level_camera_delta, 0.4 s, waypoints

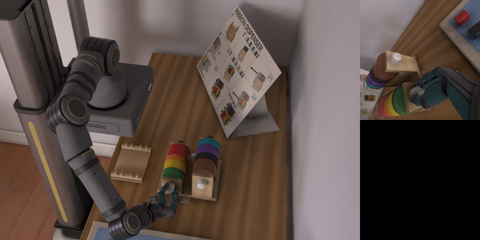R -27 986 711, 18 3 98, 63 76 -14, 16, tips 12 24 105, 18 52 105, 3 52 105. Base. Camera 1024, 0 70 71, 100 0 0

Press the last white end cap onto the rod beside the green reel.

R494492501500500500485t503521493i499486494m501491496 B500500500
